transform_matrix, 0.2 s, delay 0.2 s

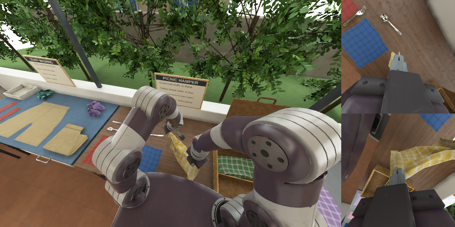R 248 -42 337, 1 1 -100, 71 70 1, 3. L 433 146 298, 28 28 -92, 71 -71 0, 2. Base. Head 15 48. Camera 18 20 955, 64 17 -74, 26 -97 0
right matrix: -0.703 0.711 0.005 0.248 0.711 0.703 0.009 -0.042 0.003 0.010 -1.000 0.337; gripper: 0.003
left matrix: 0.649 0.706 0.282 0.433 0.650 -0.708 0.277 0.146 0.395 0.004 -0.919 0.298; gripper: 0.002
base: 0.000 0.000 0.000
head: 0.262 0.839

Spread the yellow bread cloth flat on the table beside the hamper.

right matrix: -0.703 0.711 0.006 0.248 0.711 0.703 0.009 -0.042 0.002 0.011 -1.000 0.334; gripper: 0.006
left matrix: 0.635 0.707 0.311 0.433 0.642 -0.707 0.296 0.146 0.429 0.012 -0.903 0.292; gripper: 0.000
